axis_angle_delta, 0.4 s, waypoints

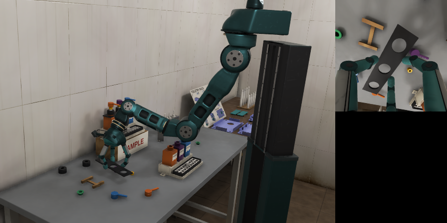R 514 -146 77, 1 0 -100, -82 -57 -1, 62, tips 0 -42 152, 33 19 152, -33 19 152. Base. Camera 585 1198 702, -20 -94 -28, -98 19 6

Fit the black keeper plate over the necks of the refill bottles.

position: -10.3 -0.9 4.8; rotation: 0.00 0.02 -1.00 15.7; gripper: 4.7; thumb: 0.0 0.5 -0.1; index: -0.3 -0.4 -0.1; middle: 0.3 -0.3 -0.1
base: 0.0 0.0 0.0
